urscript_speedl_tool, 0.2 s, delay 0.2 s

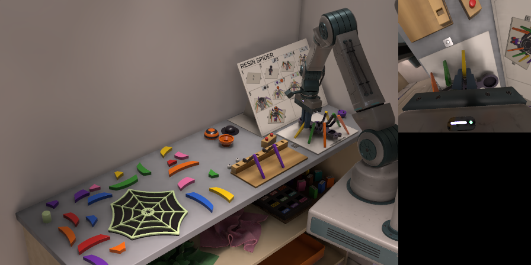R 411 1047 1896, 0 100 -1, -44 0 90, 8. Base. Camera 1108, 0 50 87, 100 0 0

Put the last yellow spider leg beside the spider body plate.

speedl(in_tool([0.000, 0.000, 0.005, 0.00, 0.00, 0.00]), a=5)
rq_move(209)
set_base([0.000, 0.000, 0.00])
